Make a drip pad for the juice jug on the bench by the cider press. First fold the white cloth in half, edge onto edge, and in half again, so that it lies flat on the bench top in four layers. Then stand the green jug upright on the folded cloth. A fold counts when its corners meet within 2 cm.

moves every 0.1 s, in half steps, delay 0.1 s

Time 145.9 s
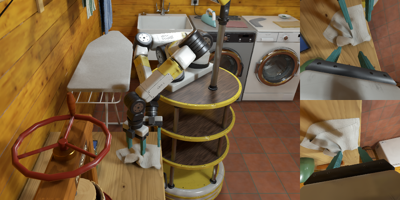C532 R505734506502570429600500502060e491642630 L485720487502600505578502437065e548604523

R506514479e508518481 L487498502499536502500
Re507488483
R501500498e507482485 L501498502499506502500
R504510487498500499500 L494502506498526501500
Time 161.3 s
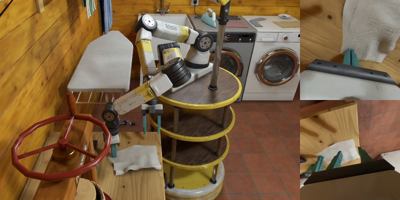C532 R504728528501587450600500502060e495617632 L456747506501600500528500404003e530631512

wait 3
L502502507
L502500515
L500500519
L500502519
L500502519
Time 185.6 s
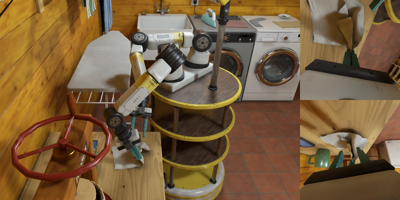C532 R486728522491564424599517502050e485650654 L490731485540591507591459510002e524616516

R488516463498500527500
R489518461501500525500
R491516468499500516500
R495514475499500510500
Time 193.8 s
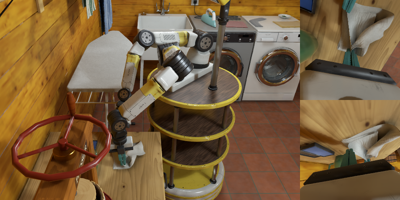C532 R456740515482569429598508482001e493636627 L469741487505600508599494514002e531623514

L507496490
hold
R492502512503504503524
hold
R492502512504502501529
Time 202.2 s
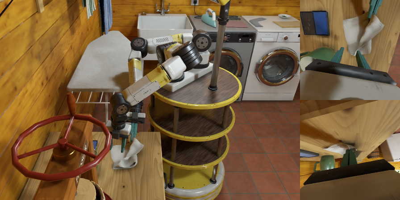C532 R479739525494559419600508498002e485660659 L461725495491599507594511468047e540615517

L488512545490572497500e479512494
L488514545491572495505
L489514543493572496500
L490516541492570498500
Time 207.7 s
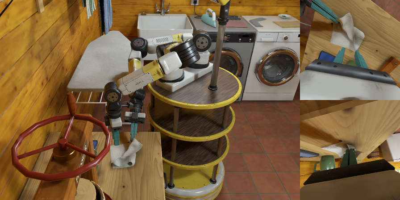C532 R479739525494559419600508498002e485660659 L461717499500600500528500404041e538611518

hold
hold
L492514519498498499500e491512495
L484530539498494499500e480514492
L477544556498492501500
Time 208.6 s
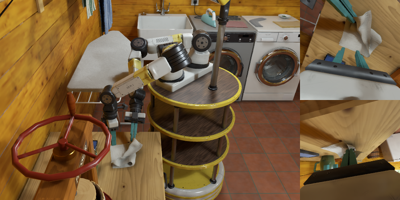C532 R479739525494559419600508498002e485660659 L453733516501600497536497407041e527617516

L497558524
L500548515
L501538509499500502500
L503530503
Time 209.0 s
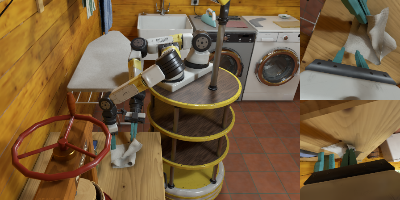C532 R479739525494559419600508498002e485660659 L453744520501600497536497407041e523623514

L502522501
L502512501
hold
hold
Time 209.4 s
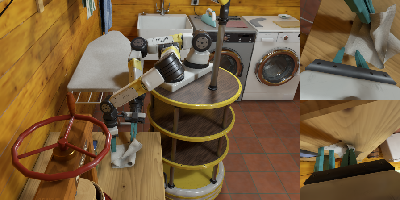C532 R479739525494559419600508498002e485660659 L453747520500600497536497407041e522625513

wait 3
L501502502500500500497
L501502504500500500494
L501502504
L501502504500500500490
L501502504
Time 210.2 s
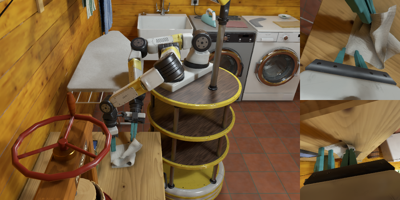C532 R479739525494559419600508498002e485660659 L452747520501600497536497407031e522625513

L501502504
L501502504
hold
hold
L501498502
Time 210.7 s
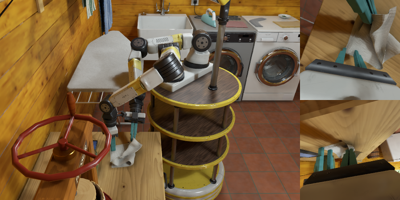C532 R479739525494559419600508498002e485660659 L452747521501600497536497407031e521625514

L501482502
L502464499
L508450481
L513446464502502501500
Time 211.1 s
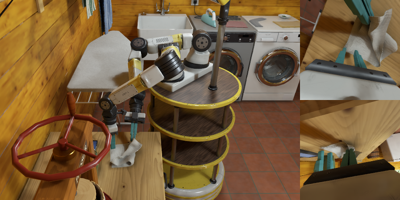C532 R479739525494559419600508498002e485660659 L452742520501600497536497407031e522623514

L520440448
L522434436502502501500e544480505
L523430432502504501500
L523432432504504501500
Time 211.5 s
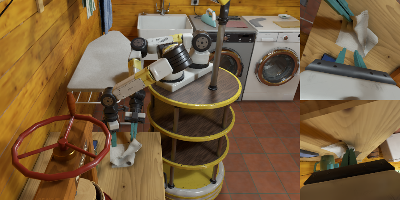C532 R479739525494559419600508498002e485660659 L457727506500600499534499406031e533615516

L520442441
L515458457
L509476478501502498500
L506492494
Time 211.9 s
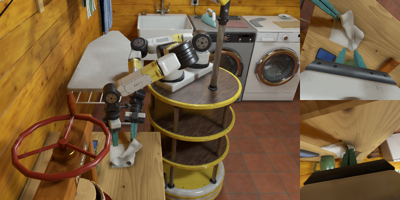C532 R479739525494559419600508498002e485660659 L460717497500600500532500405031e537613518

L502498499
hold
R502498501499502496500
R499498502499512483500
R498496501499522468500
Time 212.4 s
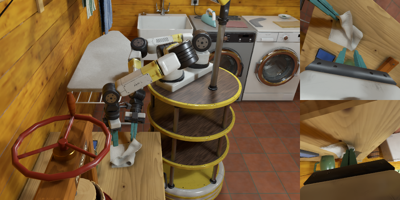C532 R479739525494559419600505496002e485660659 L460717496501600500532500405031e537612518

R498496501497526461500e501498498
R498496501497528461500e500502500
R496496501497528461500e501510504
R496496501498528460500e501512504
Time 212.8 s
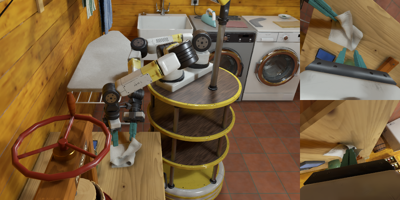C532 R478738525495559420594476477002e485661660 L460717497501600500532500405031e537612518

R495498503498528460500
R497500503497526461500
R495502503497526461500
R493504502499528462500
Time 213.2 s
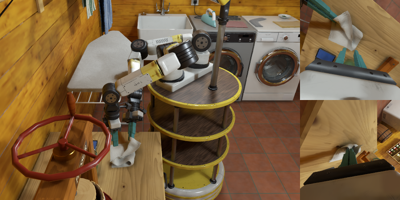C532 R477738525496559419576450460002e486665662 L460717497501600500532500405031e537612518

R496506501499528462500e503522503
R496506501497528461500e501504496
R493506502497528461500
R493504502499526464500
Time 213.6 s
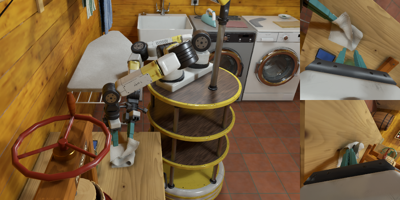C532 R475740526497559419548430447002e486668662 L460717497501600500532500405031e537612518

R498502501499516477500
hold
hold
R502498501
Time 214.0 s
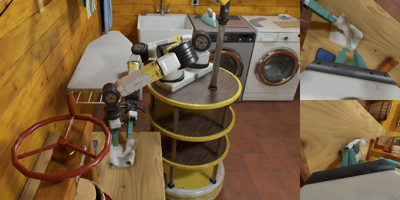C532 R474740526497559419532424443002e487670663 L460717497501600500532500405031e537612518

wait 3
L529502509508494509496
L557506520519490519490
L580506527526488523500
L587508531530486526484
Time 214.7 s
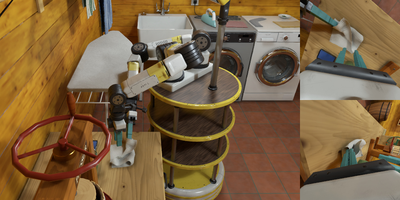C532 R474740526497559419533424444002e487670663 L467718499492599509536512408031e553616519

L586512533534486527500e627550529
L579520535532486526500e603536534
L564536536525488520500e565520526
L548550536518492516500e537516516
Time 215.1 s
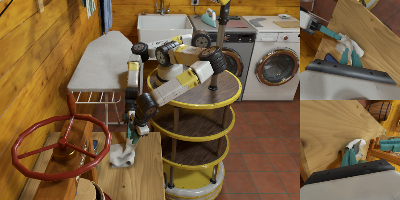C532 R474740526497559419533424443002e487670663 L483721506474592527541537416015e573622525

L535558536515494513500e521520506
L529560536515494511500e512522502
L512552529512496510500e500524494
L494538521506496506500
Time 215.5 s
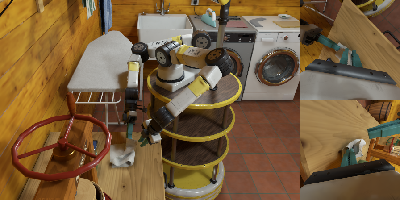C532 R474740526497559419533424443002e487670663 L492735514461584538540553425015e579628527

L474522511503498503500
L463508505
L456490501
L454476500
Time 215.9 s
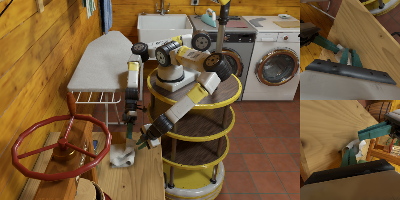C532 R474740526497559419533424443002e487670663 L485739516459582540540555427015e574630524

L454474500
L451476502
L448482501
L445488502
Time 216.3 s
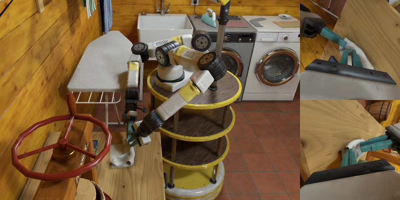C532 R474740526497559419533424443002e487670663 L476734516459582539540555427015e569628521

L445498502
L445506502
L448510499498500499500
L454506492493502496506
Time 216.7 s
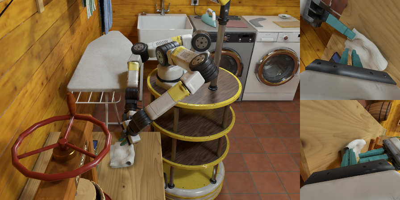C532 R474740526497559419533424443002e487670663 L463734517459582540540555427015e559628517

L475482471480510483500
L499456448465516470512
L511438436457520464500
L514434435455520463505
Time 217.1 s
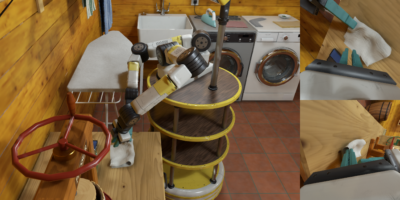C532 R474740526497559419533424443002e487670663 L457731510472591529540539417025e544617517

L512440441460518467500
L511452451468514474500
L509472471482508484500
hold
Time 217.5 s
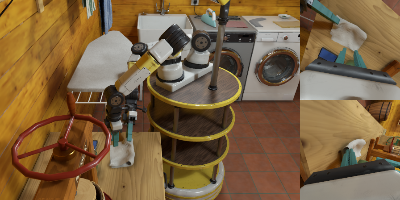C532 R474740526497559419533424443002e487670663 L459718497499600501533501406030e524596526

hold
hold
R498502499501506496500e500498494
R495504496502510492500e500494487
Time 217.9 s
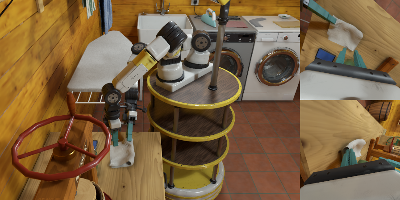C532 R474740526497559419532424443002e487670663 L460717497500600500533500405030e524596526

R493504496503510490500e498492485
R490504497503510490500e498492485
R490506497501510490500e500498487
R493506496501510490500
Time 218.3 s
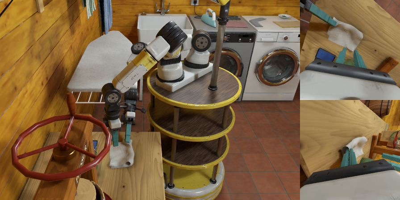C532 R471741525495561421522423440002e486668660 L460717497500600500533500405030e524596526

R497504497502508494500
R500500500
hold
hold
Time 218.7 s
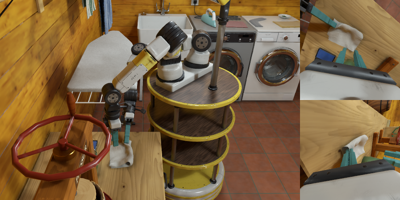C532 R471742525494562421516423438002e487669660 L460717497500600500533500405030e524596526

R502496501500500500515
R502492501
R502492501
R504492501
R506490506
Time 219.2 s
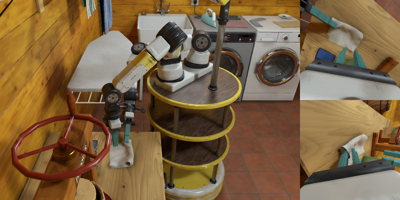C532 R470741525494562421516423438017e487668660 L460717497500600500533500405030e524596526

R509488511501500502500
R511486520504502507500
R512482529504504514500
R514478529506498521503
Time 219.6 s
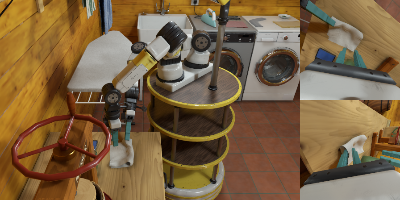C532 R472739528491563423519425437017e487670666 L460717497500600500533500405030e524596526

R518474524508486528506
R525472522513476533500
R529468521515468538510
R531464520516464543500
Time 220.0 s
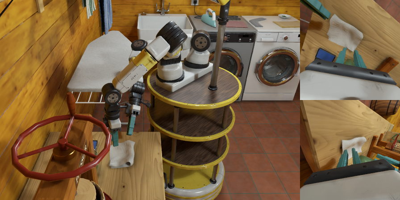C532 R475734533486565425538434435020e486665669 L460717497500600500533500405030e524596526

R531466520516466543503e495416490
R528470517514470536500
R523476513512474529500
R514486509505486516500
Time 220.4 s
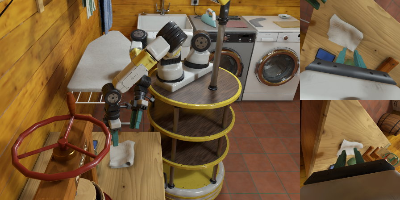C532 R481727538484569429570457443030e485648667 L460717497500600500533500405030e524596526

R506496502503496505500
R502500501
hold
L501500502500502500506
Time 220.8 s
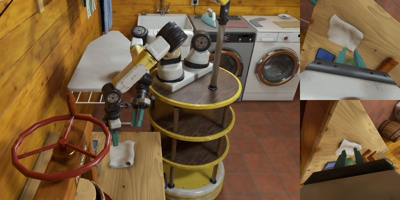C532 R483725539483570430577465446030e485644667 L460717497500600500533500405030e524596526

L498508514500518500500
L495520530500538500516
L493530544502554501500
L492538554502564499509
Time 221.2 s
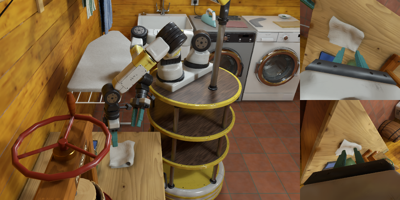C532 R483725539484570430577464446030e485644667 L459720501500600500514500401046e524599524

L491540556502570499500
L491540556502570501507
L494540546502562501500
L495542538502554501500
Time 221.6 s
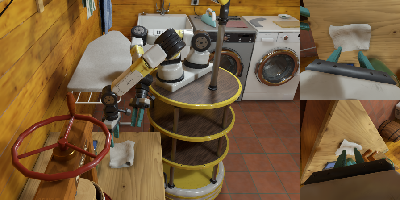C532 R483725539484570430577464446030e485644667 L457728511501600502468502405062e522603522

L497550524502538501500
L501556511502522501500
L501550504500512500500
L502538501500508500500
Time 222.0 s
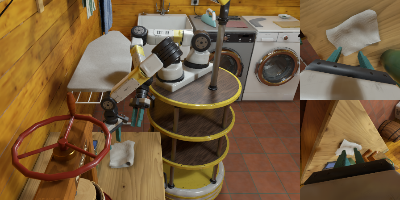C532 R483725539483570430577464446030e485644667 L455740517502600503441503419062e519612518

L502528501
L504522501
L502510499
L502502499
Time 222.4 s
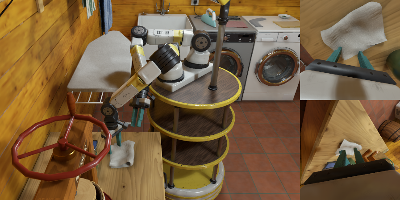C532 R483725539483570430577464446030e485644667 L455747517502600502438503421062e517617516

hold
hold
L501502498500500500494
L499502496500500500490
L500502494
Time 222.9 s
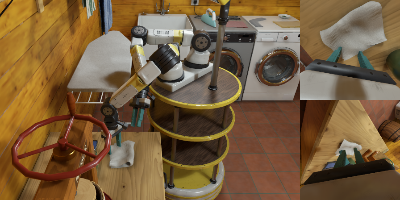C532 R483725539484570430577464446030e485644667 L455747517502600502438503422056e517617516

L500502494502498501490
L499502496
L499502496500500500492
L499502496
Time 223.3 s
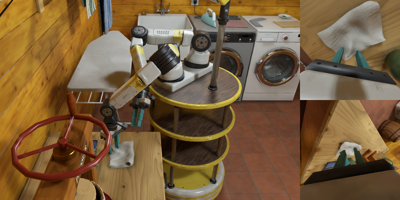C532 R483725539483570430577464446030e485644667 L454747516502600502439503421038e517618516

L499502496
L499502496
hold
hold
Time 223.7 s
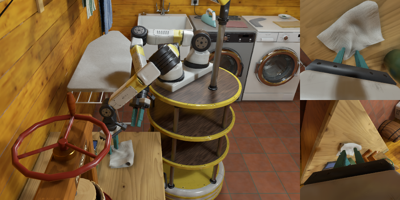C532 R483725539484570430577464446030e485644667 L454747515502600502438503421038e516618516

hold
L502484501
L502466499500498500500
L507456492500492500500
L513450485500484500500
L518440474500472500500
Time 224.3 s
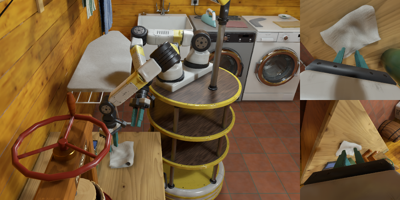C532 R483725539484570430577464446030e485644667 L454740514502600502442503419038e520612518

L524432463499460502500
L529428461499456502500
L529428461500458500500
L523438467498464499500
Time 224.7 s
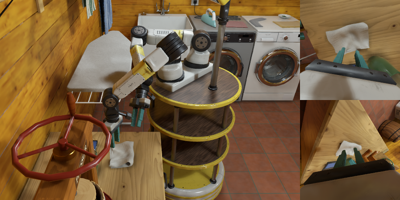C532 R483725539484570430577464446030e485644667 L459725506501600502468502405038e527602522

L516454474498474499500
L510476486500486500500
L506492495
hold
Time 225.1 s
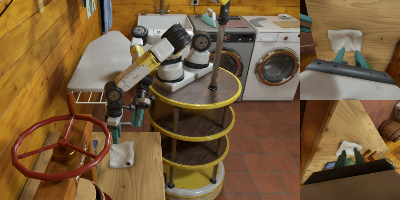C532 R483725539484570430577464446030e485644667 L462717502501600501483501401038e529598525

hold
L485520502499486510506
L467544505495472522514e490512493
L457560504493460529500e481510494
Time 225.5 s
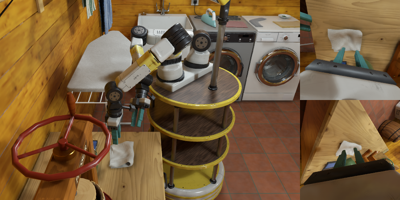C532 R483725539484570430577464446030e485644667 L459720502496600500491500400038e529599524

L455566503492456533515
L467564505494468525500
L482558505498484514500e483538480
L495548503500492508500e506550475
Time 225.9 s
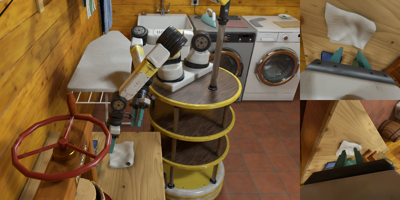C532 R483725539483570430576464446030e485644667 L451735502478597492517496402053e523603522

L500538500e511544478
L502528501e507536483
L502524499e507532485
L502522499e506532487
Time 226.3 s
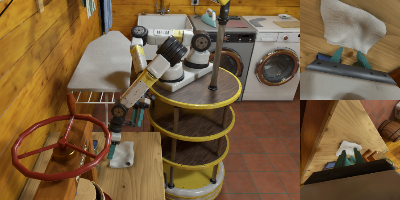C532 R483725539483570430577464446030e485644667 L450742503476597492520497402053e525610518

L502520499e505530489
L502512501e502518492
Le501508498
hold
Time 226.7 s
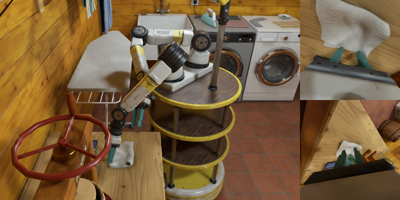C532 R483725539484570430577464446030e485644667 L451746503476597492520497402053e526615516

hold
L503502497498498499506
L504502495498498499512
L504502493
L504502493500500500512
